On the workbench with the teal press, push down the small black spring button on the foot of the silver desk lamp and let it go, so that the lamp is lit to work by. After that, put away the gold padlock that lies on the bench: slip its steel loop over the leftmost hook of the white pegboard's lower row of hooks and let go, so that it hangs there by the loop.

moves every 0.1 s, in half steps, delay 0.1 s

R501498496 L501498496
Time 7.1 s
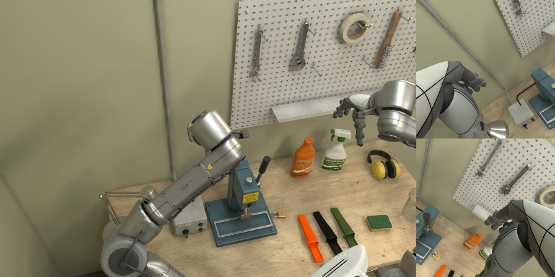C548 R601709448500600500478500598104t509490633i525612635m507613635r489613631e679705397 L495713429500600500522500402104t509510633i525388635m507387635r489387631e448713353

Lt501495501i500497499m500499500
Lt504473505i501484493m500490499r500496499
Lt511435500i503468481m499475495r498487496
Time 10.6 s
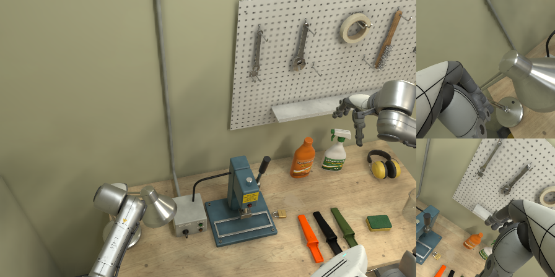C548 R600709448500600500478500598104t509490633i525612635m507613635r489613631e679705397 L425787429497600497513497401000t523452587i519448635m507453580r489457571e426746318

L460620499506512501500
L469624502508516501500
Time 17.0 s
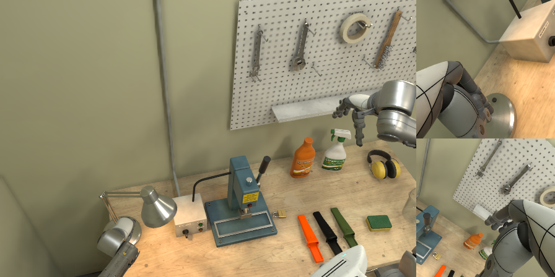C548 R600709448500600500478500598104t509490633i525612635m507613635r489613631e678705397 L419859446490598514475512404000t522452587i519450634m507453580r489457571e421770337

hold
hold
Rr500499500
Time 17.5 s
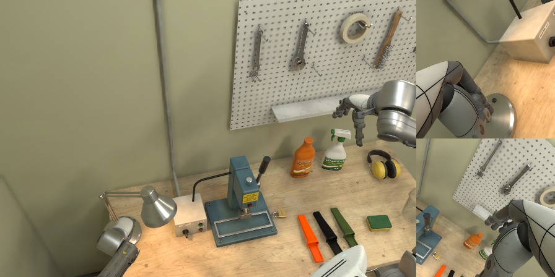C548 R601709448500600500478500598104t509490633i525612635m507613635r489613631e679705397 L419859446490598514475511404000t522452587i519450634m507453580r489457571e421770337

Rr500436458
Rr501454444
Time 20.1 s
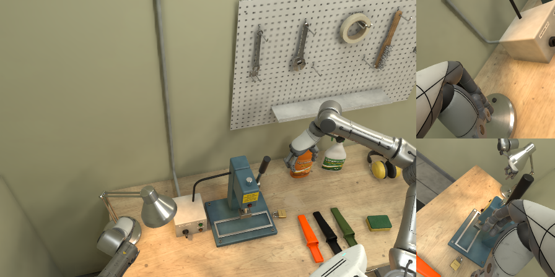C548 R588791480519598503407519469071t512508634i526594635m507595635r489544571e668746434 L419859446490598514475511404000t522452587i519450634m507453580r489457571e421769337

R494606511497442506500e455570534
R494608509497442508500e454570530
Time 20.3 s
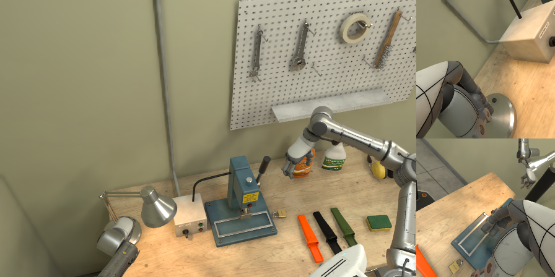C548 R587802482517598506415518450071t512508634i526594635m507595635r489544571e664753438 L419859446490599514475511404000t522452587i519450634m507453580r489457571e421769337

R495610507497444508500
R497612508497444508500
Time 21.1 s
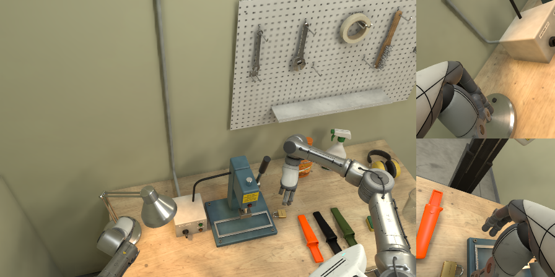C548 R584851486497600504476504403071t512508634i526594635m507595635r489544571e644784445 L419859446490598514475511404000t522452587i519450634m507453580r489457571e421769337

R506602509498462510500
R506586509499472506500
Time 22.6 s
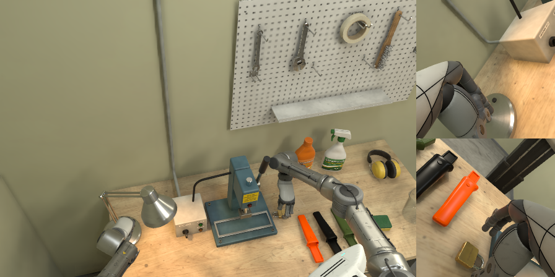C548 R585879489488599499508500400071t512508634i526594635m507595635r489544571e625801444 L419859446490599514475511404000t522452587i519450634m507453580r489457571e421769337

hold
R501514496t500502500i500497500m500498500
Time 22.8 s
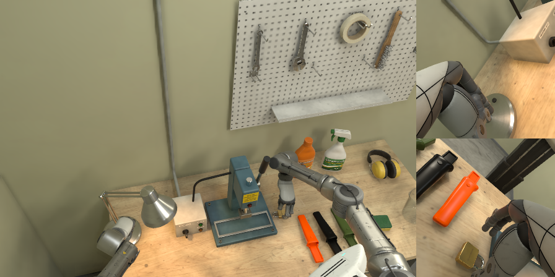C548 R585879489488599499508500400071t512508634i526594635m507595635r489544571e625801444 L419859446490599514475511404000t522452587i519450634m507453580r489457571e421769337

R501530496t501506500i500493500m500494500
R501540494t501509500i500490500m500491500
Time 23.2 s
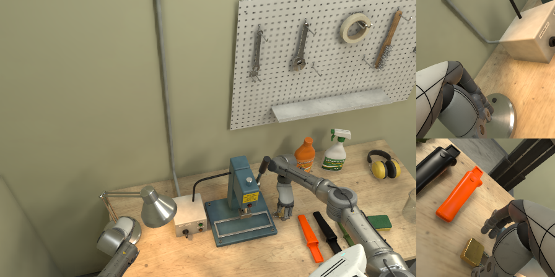C548 R584885489487599499508500400057t513514634i526586635m506588635r489544571e620804442 L419859446490599514475511404000t522452587i519450634m507453580r489457571e421769337

R501522494t502510500i500489500m500489500e428524481
R503510492t501509500i500495500m500495500e454518483
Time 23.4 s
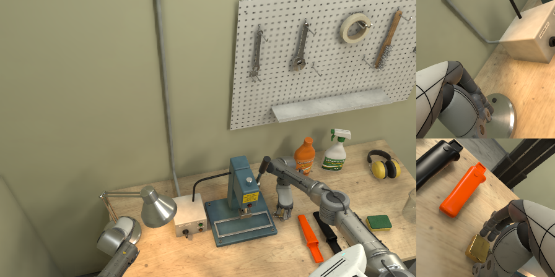C548 R584889490487599499508500400044t514520634i526580635m506581635r489544571e614806441 L419859446490599514475511404000t522452587i519450634m507453580r489457571e421769337

Rt500502500i500502500m500495500e479510492
Rt500506499i499497500m500497499
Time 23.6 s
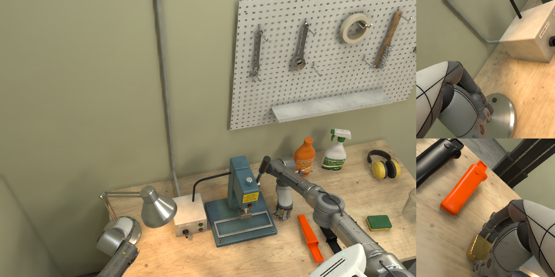C548 R584890490487599499508500400038t514523634i526577635m506578635r489544571e609808439 L418859446490599514475511404000t522452587i519450634m507453580r489457571e421769337

Rt502522494i498487497m500488496r500500497
Rt504538486i498478494m500481492
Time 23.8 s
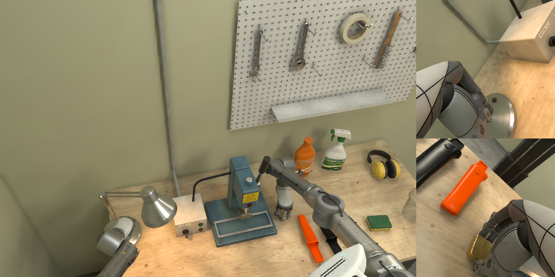C548 R584890490487599499508500400037t514524634i525577636m506577635r489544571e609808439 L419859446490599514475511404000t522452587i519450634m507453580r489457571e421769337

Rt504541484i498478493m499480492r500500497
Rt504540484i498477493m499478492r500500497
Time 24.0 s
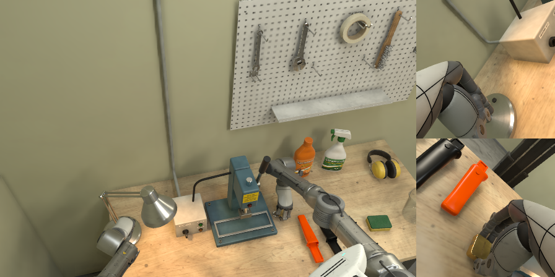C548 R584890490487599499508500400034t515526634i525575635m507576635r489544569e609808439 L419859446490599514475511404000t522452587i519450634m507453580r489457571e421769337

Rt504538485i498478493m499479492r500500497
Rt503535487i498480494m499481493r500500497
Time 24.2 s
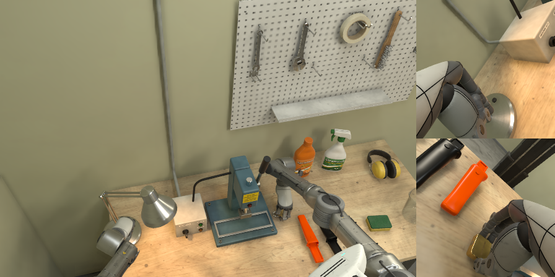C548 R584890490488599499508500400034t515526634i526575635m507576635r489544567e609808439 L419859446490599514475511404000t522452587i519450634m507453580r489457571e421769337

R506496491t502530490i498483495m499484494r500500497
R506492491500500500500t502526492i498486496m499486495r500501497
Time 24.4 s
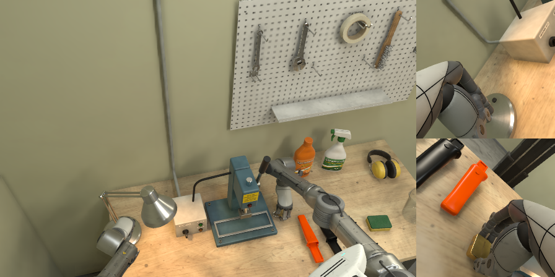C548 R584890490487599499508500400034t514526634i526575635m507576635r489544565e609808439 L419859446490599514475511404000t522452587i519450634m507453580r489457571e421769337

R503488492t501522494i498488497m500488496r500501497
R501478494502498502500t501519495i498489498m500489497e520476514
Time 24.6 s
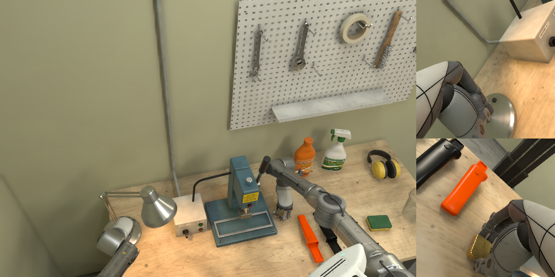C548 R584890490488599499508500400034t514525634i526575635m507576635r489544563e610809439 L419859446490599514475511404000t522452587i519450634m507453580r489457571e421769337

R502470490t501518496m499490497r500501498e531458522
R510464490500500500500t501518496e533456520
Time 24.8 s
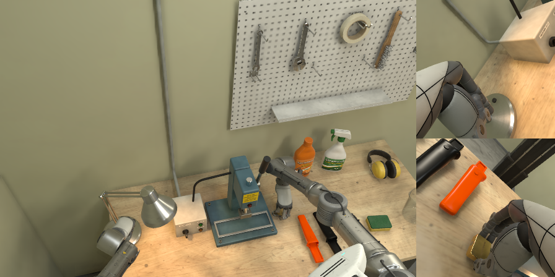C548 R583888490487599500508501400035t514525634i526575635m507576635r489545562e612807440 L419859446490599514475511404000t522452587i519450634m507453580r489457571e421769337

R508460489498502500500t501519495r500501499e524466513
R506462491t501521495r499501499
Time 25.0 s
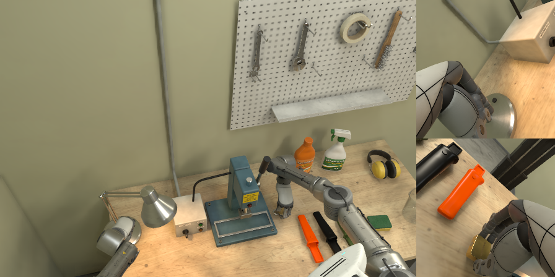C548 R584885490488599500508501400035t514524634i525574636m507575635r489545561e617802442 L419859446490599514475511404000t522452587i519450634m507453580r489457571e421769337

R503468494t501522494
R503480494t501524494i499488497m500489497
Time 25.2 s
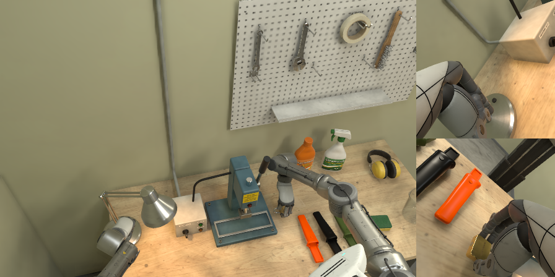C548 R584881489488599499508500400035t514524634i525575636m506575635r489546560e621799444 L419859446490599514475511404000t522452587i519450634m507453580r489457571e421769337

Rt501524493m500489496
Rt501524493
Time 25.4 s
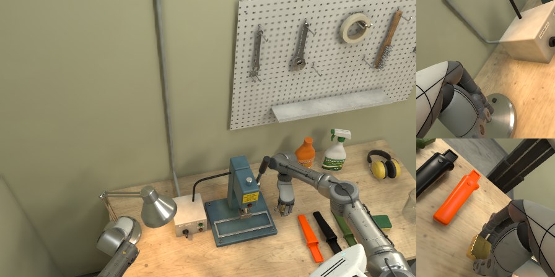C548 R584880489488599499508500400035t514524634i525575636m507575635r488546560e622797444 L419859446490599514475511404000t522452587i519450634m507453580r489457571e421769337

Rt501524494
R503492494502500502500t501523494
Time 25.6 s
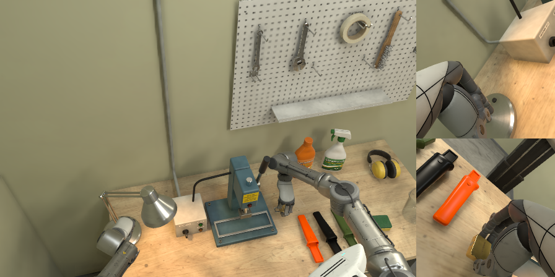C548 R584880489488599499508500400034t514524634i526575636m507575635r488546560e622797444 L419859446490599514475511404000t522452587i519450634m507453580r489457571e421769337

R497472493503504507500t501523494
R491446492503508515500t501523494
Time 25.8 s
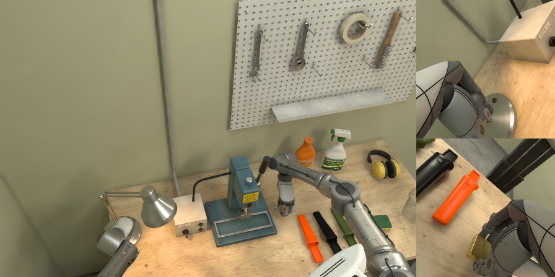C548 R584879489487599499508500400035t514524634i526575636m507575635r488546560e623797444 L419859446490599514475511404000t522452587i519450634m507453580r489457571e421769337

R483418493507516526500t501522494e580448508
R477398494510524536500t501522494i499489497e599444504
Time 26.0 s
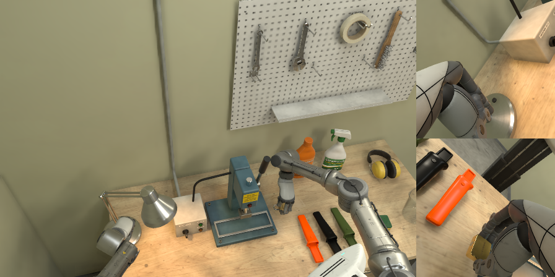C548 R582873489481598501504502400035t514524634i526575636m507575635r488546560e629794445 L419859446490599514475511404000t522452587i519450634m507453580r489457571e421769337

R475390502511532541500t501522494e600452496
R476394508509536542500t501522494e594464487
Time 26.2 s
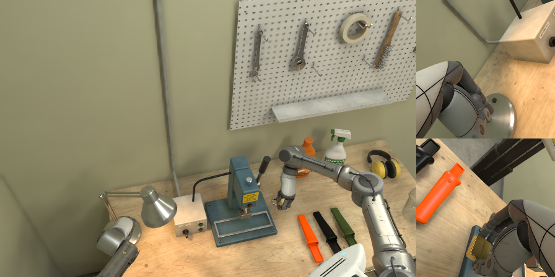C548 R579863489470595508494506400035t514524634i526574636m507575635r488546560e640787446 L419859446490599514475511404000t522452587i519450634m507453580r489457571e421769337

R477400516509540542500t501523494e578472486
R477404524507542542500t501523494e573478481
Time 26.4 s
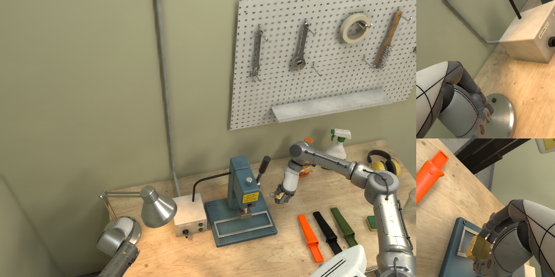C548 R576852490458590516480508402035t514524634i526574635m507575635r488546560e650783444 L419859445490599514475511404000t522452587i519450634m507453580r489457571e421770337

R480410529507544540500t501523494e562486481
R482418533505544538500t501523494e559494480
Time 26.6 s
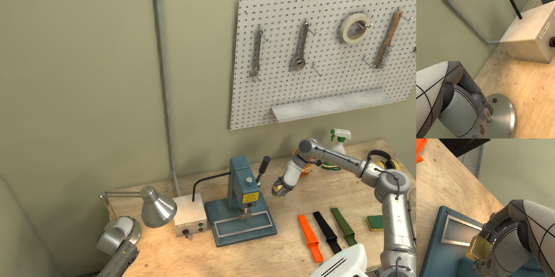C548 R573843494450583525465507407035t514524634i526574635m507575635r488546560e658780443 L419859446490599514475511404000t522452587i519450634m507453580r489457571e421769337

R481418537505546538500t501523494e548494482
R483424540505546538500t501523494e542498483
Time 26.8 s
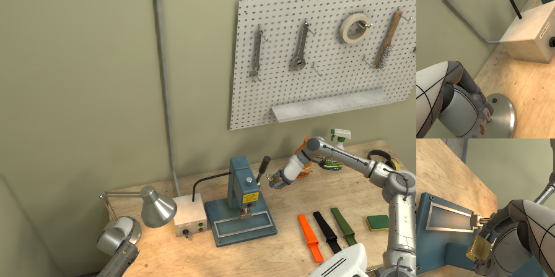C548 R570835498445576535450503414035t514524634i526574635m507575635r488546560e665778440 L419859446490599514475511404000t522452587i519450634m507453580r489457571e421769337

R480420543506546536500t501523494e533494488
R478420545506548536500t501523494e525490488
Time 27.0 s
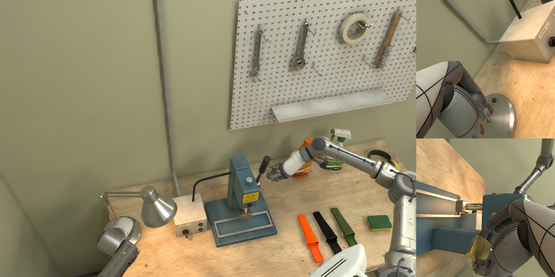C548 R568827502443568545436498423035t514524634i526574635m507575635r488546560e669777439 L419859446490599514475511404000t522452587i519450634m507453580r489457571e421769337

R475416548506548536500t501523494e516488491
R471410550508548536500t501523494e502474500
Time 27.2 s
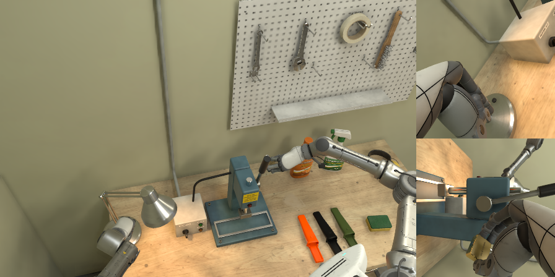C548 R565819508444561556425491435035t514524634i526574635m507575635r488546560e672776437 L419859446490599514475511404000t522452587i519450634m507453580r489457571e421769337

R465398548508544532500t501523494e485448505
R459386545509540526500t501523494e469412504
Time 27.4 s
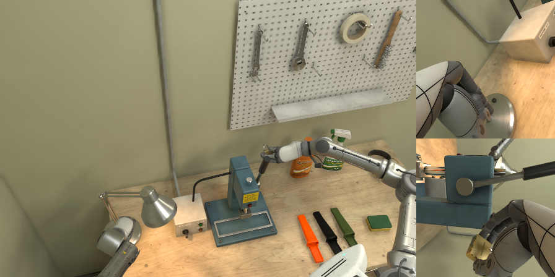C548 R562809514447553566417482447035t514524634i526574635m507575635r488546560e673773437 L419859446490599514475511404000t522452587i519450634m507453580r489457571e421769337

R459378537507534520500t501523494
R458372527506528511500t502523494
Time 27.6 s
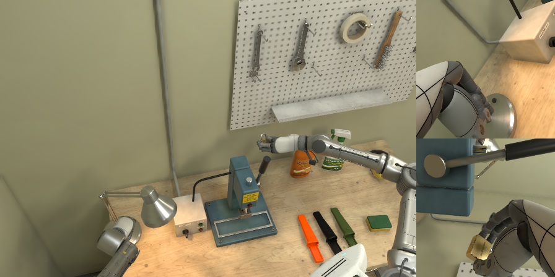C548 R558798519452548574412477458035t514524634i526574635m507575635r488546560e671764437 L419859446490599514475511404000t522452587i519450634m507453580r489457571e421769337

R462368519504522503500t502523494
R469364515503518496500t502523494
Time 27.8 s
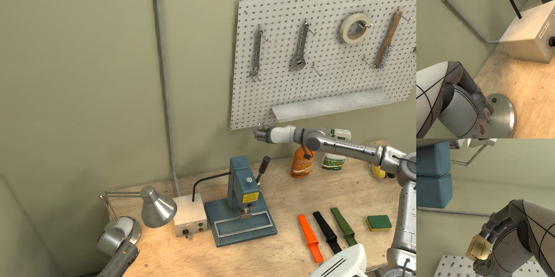C548 R554786522457546578410474465034t514524634i526574635m507575635r488546560e665751437 L419859446490599514475511404000t522452587i519450634m507453580r489457571e421769337

R475362512500516490500t502523494
R481360513497516485500t502523494
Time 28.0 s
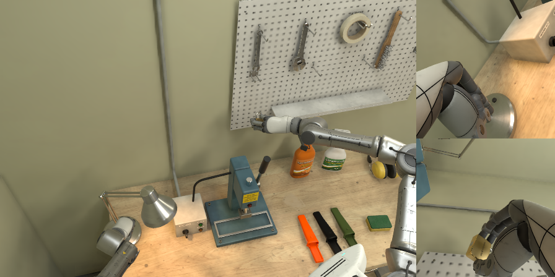C548 R550773523462546580408476470034t514524634i526574635m507575635r488546560e657736434 L419859446490599514475511404000t522452587i519450634m507453580r489457571e421769337

R485362514493514482500t502523494
R491370517491514480500t502523494
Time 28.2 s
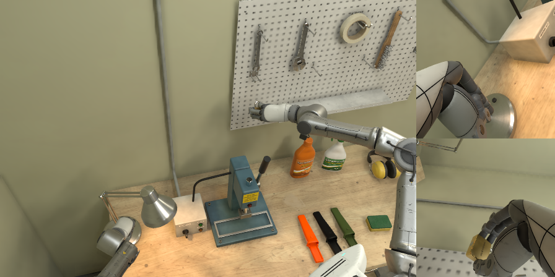C548 R549759525469550581405481475034t514524634i526574635m507575635r488546560e650724429 L419859446490599514475511404000t522452587i519450634m507453580r489457571e421769337

R494388521491514482500t502523494
R498410524491514484500t502523494
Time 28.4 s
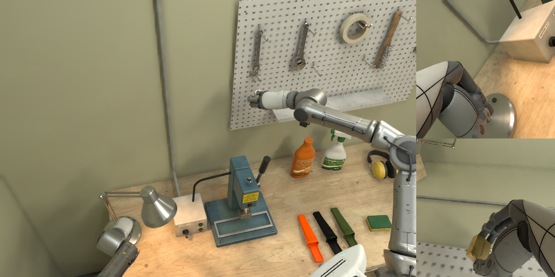C548 R548747527476555580403487480034t514524634i526574635m507575635r488546560e643717426 L419859446490598514475511404000t522452587i519450634m507453580r489457571e421769337

R499440526492510488500t502523494
R500462524496508491500t502523494
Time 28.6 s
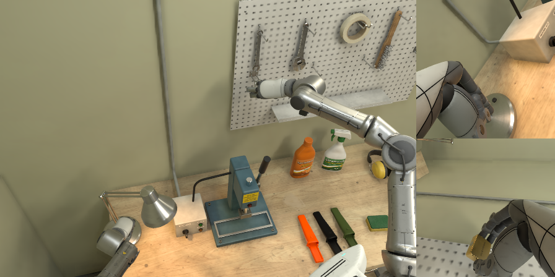C548 R547739530482559579402491485034t514524634i526574635m507575635r488546560e636715426 L419859446490599514475511404000t522452587i519450634m507453580r489457571e421769337

R501484514t502523494
Rt502523494
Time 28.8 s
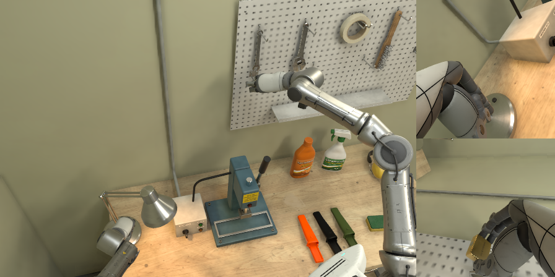C548 R547737532486561578401493487034t514524634i526574635m507575635r488546560e631716427 L419859446490599514475511404000t522452587i519450634m507453580r489457571e421769337

Rt502523494
Rt502523494
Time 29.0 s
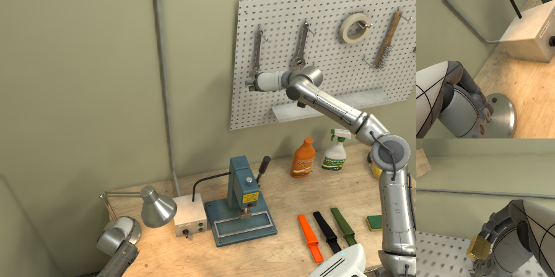C548 R547737533486560578401494487034t514524634i526574635m507575635r488546560e629716427 L419859446490599514475511404000t522452587i519450634m507453580r489457571e421769337

Rt502523494
Rt502523494
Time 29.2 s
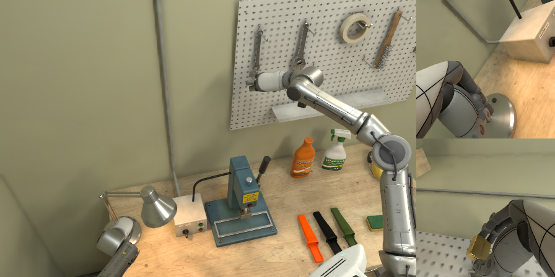C548 R547736533486560579401494487034t514524634i526574635m507575635r488546560e630716427 L419859446490598514475511404000t522452587i519450634m507453580r489457571e421769337

Rt502523494
Rt502523494
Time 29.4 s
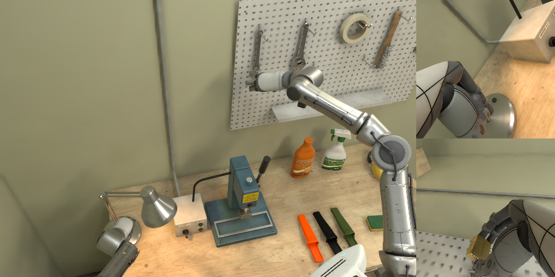C548 R547736533486560579401494487034t514524634i526574635m507575635r488546560e629716427 L419859446490599514475511404000t522452587i519450634m507453580r489457571e421769337

R505498497t502523494
Rt502523494
Rt502523494
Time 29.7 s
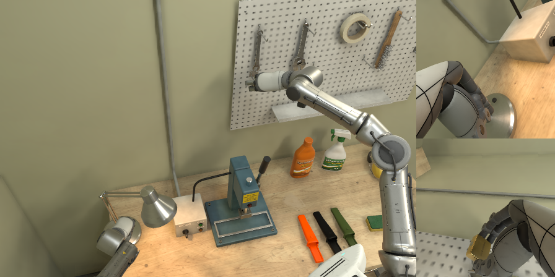C548 R547737533486560579401494487034t514524634i526574635m507575635r488546560e629716427 L419859446490599514475511404000t522452587i519450634m507453580r489457571e421769337

Rt502523494
R504502499t502523494
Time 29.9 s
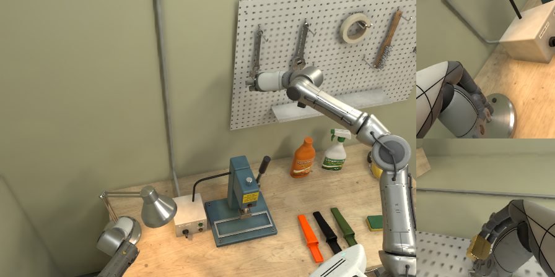C548 R547737533486560579401494487034t514524634i526574635m507575635r488546560e629716427 L419859446490599514475511404000t522452587i519450634m507453580r489457571e421769337

R502506502t502523494
R501512506500502502500t502523494
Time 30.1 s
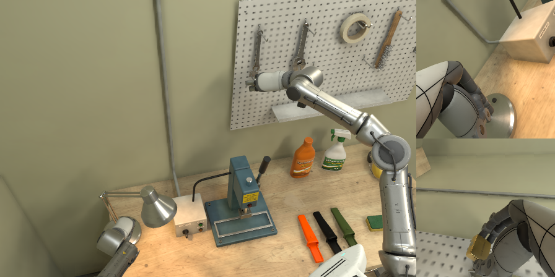C548 R547737533486560579401494487034t514524634i526574635m507575635r488546560e629716427 L419859446490599514475511404000t522452587i519450634m507453580r489457571e421769337

R500518510498502502500t502523494
R500520510500502502500t502523494
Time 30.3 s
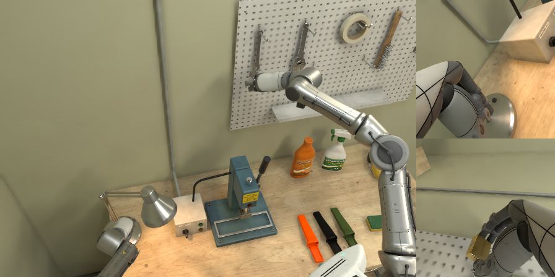C548 R547739534486560579401493488034t514524634i526574635m507575635r488546560e629717428 L419859446490599514475511404000t522452587i519450634m507453580r489457571e421769337

R500522510504502503500t502523494
R502522511511502504500t502523494
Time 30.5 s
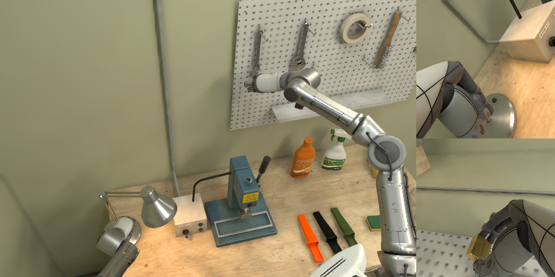C548 R546741536486560579401493489034t514524634i526574635m507575635r488546560e628719429 L419859446490599514475511404000t522452587i519450634m507453580r489457571e421769337

R502524511521500506500t502523494
R502524509531500508500t502523494
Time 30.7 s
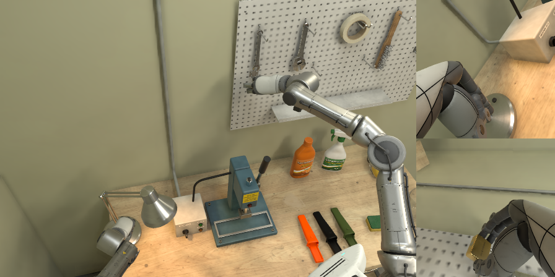C548 R546744538486557581401492489034t514524634i526574635m507575635r488546560e629720429 L419859446490599514475511404000t522452587i519450634m507453580r489457571e421769337

R501528506535500506500t502523494
R501524508535500506500t502523494
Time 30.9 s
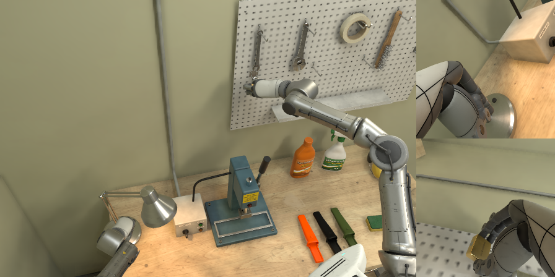C548 R546746540485546587401490488034t514524634i526574635m507575635r488546560e630719429 L419859446490599514475511404000t522452587i519450634m507453580r489457571e421769337

R498518510535498506500t502523494
R497514514538498505500t502523494i499488497e470510507
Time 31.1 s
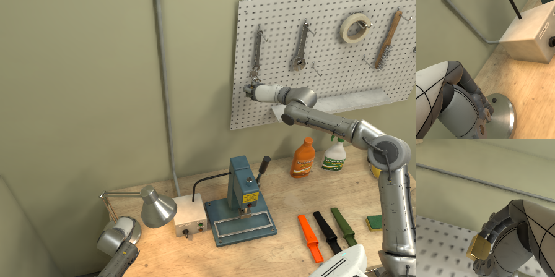C548 R546748541484535592401490486034t514524634i526574635m507575635r488546560e629716427 L419859446490599514475511404000t522452587i519450634m507453580r489457571e421769337

R499514516538498505500t502523494m499489497e473522515
R503512517536500505500t502523494e478530520
